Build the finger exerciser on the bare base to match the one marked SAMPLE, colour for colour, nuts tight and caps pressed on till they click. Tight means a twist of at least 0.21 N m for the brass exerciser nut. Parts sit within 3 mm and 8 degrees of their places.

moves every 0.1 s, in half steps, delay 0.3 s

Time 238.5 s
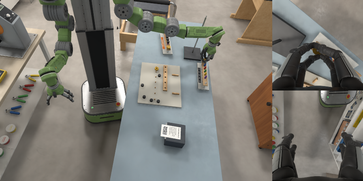C555 R395773420500600500598500518126t518426647i518574647m482574647r482426647e396732494 L647769515500600500545500411000t520496640i518489647m482502643r482509648e570702520

L497502501500512500500
L497502501500512500500m500527481
L497502501500514500500
L497502501500514500500
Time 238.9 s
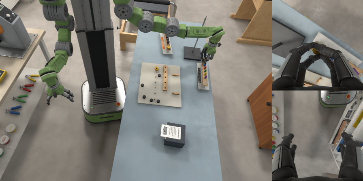C555 R395773420500600500598500518126t518426647i518574647m482574647r482426647e396732494 L647768515500600500538500407000t520495640i518488647m482502643r482510649e570702520

L497502501500512500500
L497502501500512500500r500458471
L497502501500512500500
L497504501500514500500
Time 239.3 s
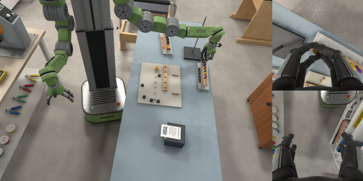C555 R395773420500600500598500518126t518426647i518574647m482574647r482426647e396732494 L647768515500600500529500404000t520494640i518488647m482503643r482510649e570701520

L497504501500520500500
L497504501500528500500
L499504502500532500500
L498506503499532502500
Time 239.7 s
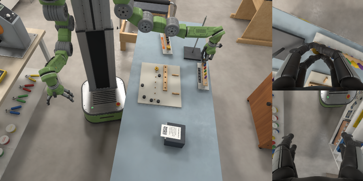C555 R395773420500600500598500518126t518426647i518574647m482574647r482426647e396732494 L647768515500600500519500402000t520494640i518488647m482503643r482510649e570701520

L498506503499532502500
L498506503500532500500r500456470
L496508502500524500500
L498508503500516500500
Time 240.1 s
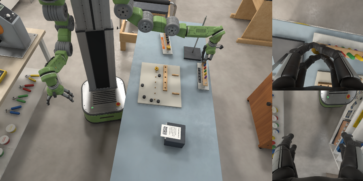C555 R395773420500600500598500518126t518426647i518574647m482574647r482426647e396732494 L647768514500600500497500400000t520494640i518488647m482503643r482511649e571699520

L498508503500512500500
L498508503500512500500
L496508502500512500500
L496508502500512500500m500527480r500456470
